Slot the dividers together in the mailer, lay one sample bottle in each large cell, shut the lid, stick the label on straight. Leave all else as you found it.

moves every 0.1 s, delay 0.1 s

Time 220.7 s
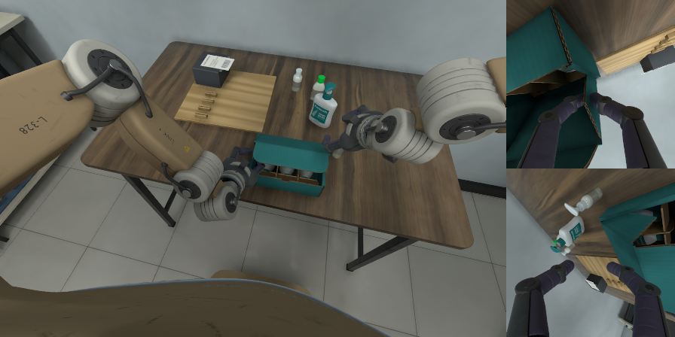C557 R550605343492572569437550441046t500468646i500531646e599522282 L501631345531543585416471546000t500506645i500492646e446553316 E512557

R456494481490476492500
R461500478491478492500 Lt500486493i500523487
R466505480492481493500
R477511487495488496500
R485516493497493498500
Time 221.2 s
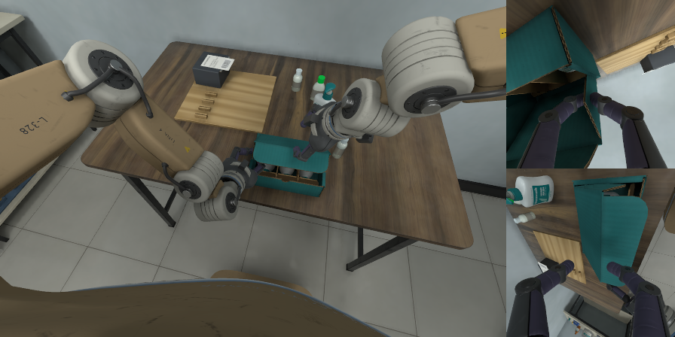C557 R528604335480584550474544414046t500468646i500531646e586516285 L501632345531543585416471546000t500506645i500492646e447553316 E512557

R493517498
R499516499 Lt500489495i500518491
R501509499 Lt500496498i500506497
R500503499 Lt500501500i500499500
R500499499 L500499500t500503500i500497500
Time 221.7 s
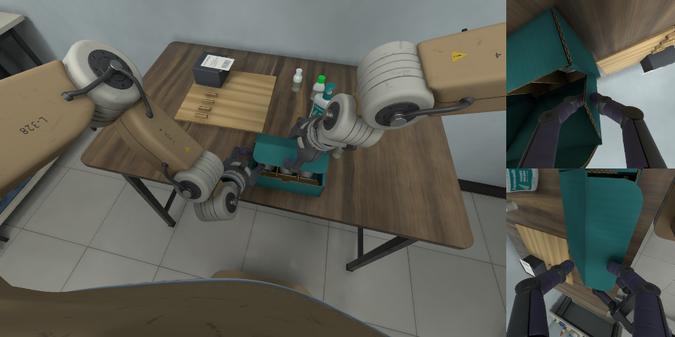C557 R524612333478586546480542411045t500468646i500530646e583521287 L501632345531543585416471546000t500506646i500491646e447553316 E512557

Lt500505500i500495500
Lt500513500i500488500
Li500490500
Ri500501501 Li500494500
Lt500502500i500499500
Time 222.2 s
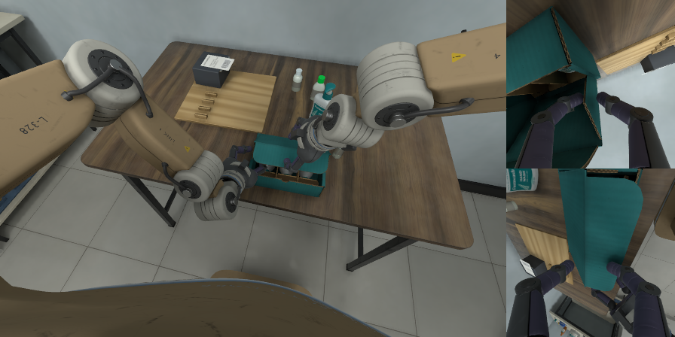C557 R524612333478586546480542411045t500468646i500530646e583521287 L501632345531544584416471546021t500519646i500481646e447553316 E512557

hold
hold
hold
Ri500502500 Le493504500
hold
Le490508499
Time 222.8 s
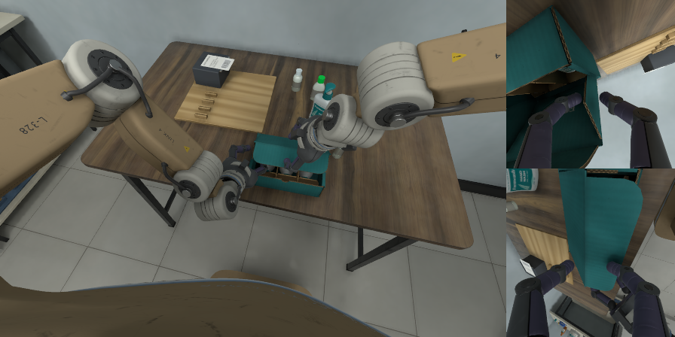C557 R524612333478586546480542412045t500468646i500531647e582521287 L501632345531544584416471546024t500521646i500480646e446554316 E512557

hold
Le493511498
Le494514497
Le493517495
Le494517494
